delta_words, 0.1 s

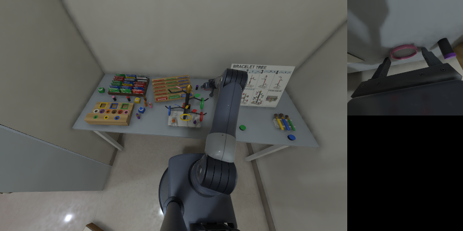R 296 725 770, -9 77 64, -99 1 -15, 87. Base. Camera 742, 0 84 54, 100 0 0

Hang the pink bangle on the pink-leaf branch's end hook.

R right 0 close 22 B500500500
